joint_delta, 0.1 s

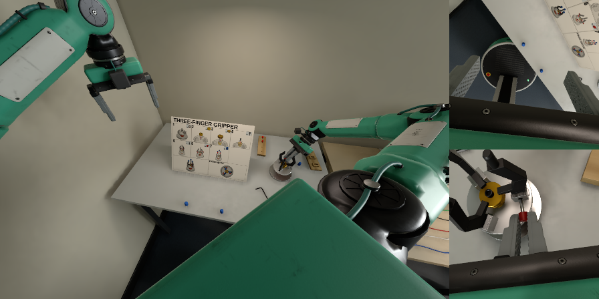R joints 72 95 -112 82 143 -62 68, 358 -626 75, 13 60 -79, 95 -30 -7, 10. L joints 95 6 -66 79 91 -115 75, 579 -50 469, 0 0 -100, 0 -100 0, 110. Torso joints 715. Base. Camera 121 -49 706, 56 -38 -73, -57 -82 0

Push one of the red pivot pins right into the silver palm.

R498498497492509497491490 L500499500499500500500500 B500500500
